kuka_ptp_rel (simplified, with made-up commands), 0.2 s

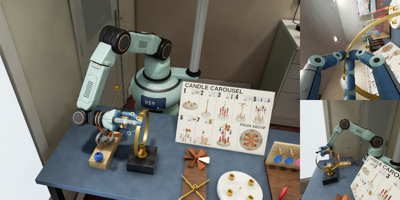R joints 25 54 88 80 107 77, 531 12 1098, 12 99 12, -68 17 -71, 4, tips 0 -16 147, 11 0 146, -2 2 145. Torso joints 320. Base. Camera 1247 172 1769, -79 -13 -60, -17 98 1

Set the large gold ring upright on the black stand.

GRIP(23.6)
SET_thumb({thumb_x 0.0, thumb_y -10.1, thumb_z -0.1})
SET_index({index_x 7.8, index_y 7.4, index_z 0.7})
SET_middle({middle_x -12.8, middle_y 7.1, middle_z 1.0})
